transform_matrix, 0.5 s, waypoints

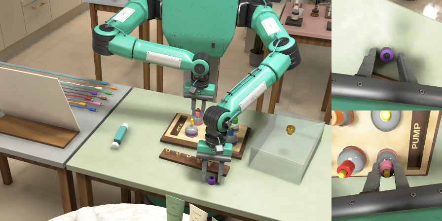R 495 63 74, 1 0 -100, 2 -100 0, 24. L 799 156 22, 21 1 -98, 2 -100 0, 40. Base. Camera 1887 216 959, -83 -17 -53, -21 98 1
right matrix: 1.000 0.016 0.013 0.495 0.016 -1.000 0.001 0.063 0.013 -0.001 -1.000 0.074; gripper: 0.024
left matrix: 0.977 0.020 0.213 0.799 0.019 -1.000 0.006 0.156 0.213 -0.002 -0.977 0.022; gripper: 0.040
base: 0.000 0.000 0.000

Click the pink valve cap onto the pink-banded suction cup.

right matrix: 1.000 0.015 0.005 0.496 0.015 -1.000 -0.002 0.063 0.005 0.002 -1.000 0.080; gripper: 0.010
left matrix: 0.977 0.020 0.211 0.801 0.020 -1.000 0.006 0.157 0.212 -0.001 -0.977 0.020
